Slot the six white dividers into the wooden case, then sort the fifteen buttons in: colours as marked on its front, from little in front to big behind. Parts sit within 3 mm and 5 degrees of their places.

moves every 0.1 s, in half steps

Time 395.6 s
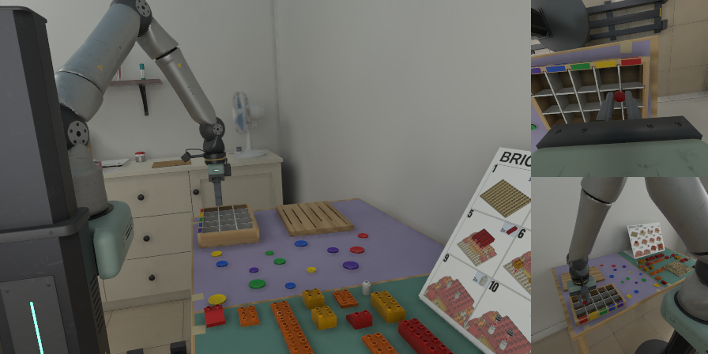C512 R455577523500600500486500599020e418443488

R448518537
R469524523
R486524512
R498516504
hold
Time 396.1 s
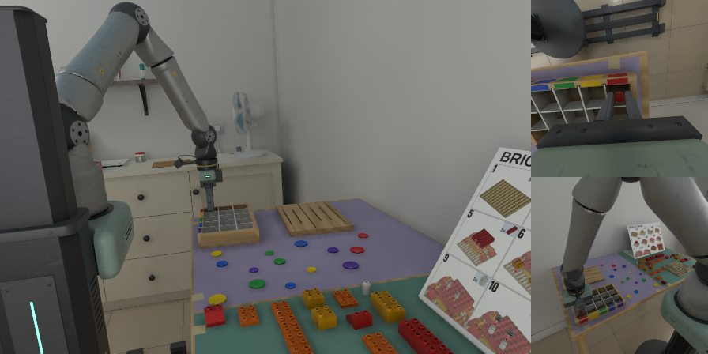C512 R449582527500600500486500599020e414447493

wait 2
R499500498
R499504498
R500510500
R500520500
R500526500
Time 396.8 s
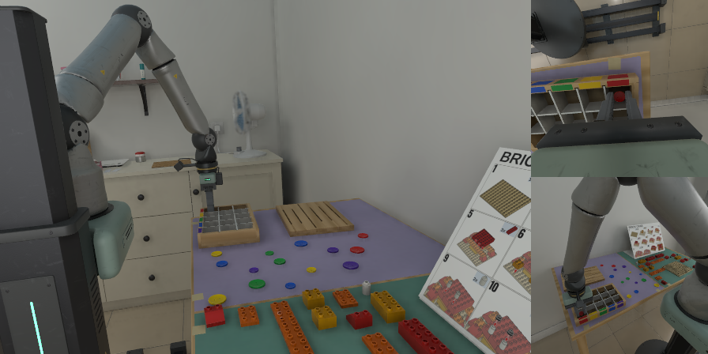C512 R449585527500600500486500599020e415448494

R500526500
R500520500
hold
hold
hold
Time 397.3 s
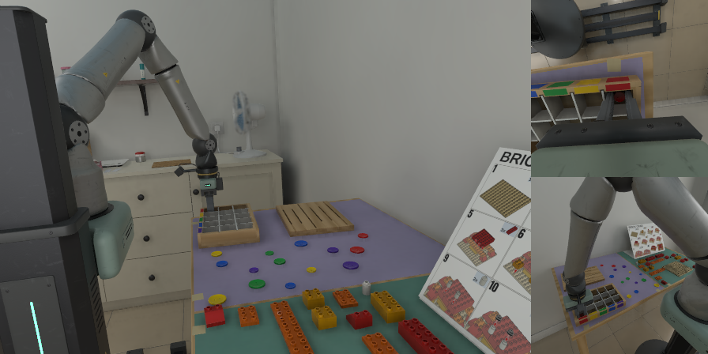C512 R449589527500600500486500599020e417451496

R500500500500500500510
R500500500500500500503
R500500500500500500490
R500500500500500500493
hold
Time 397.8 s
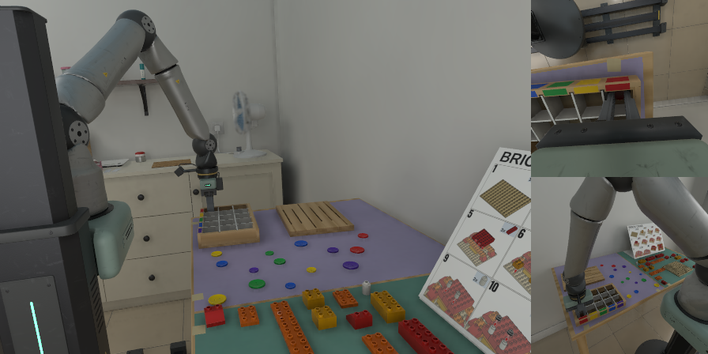C512 R449589527500600500486500599018e417451496

hold
R500492500
R500476500
R500460500
R500448500
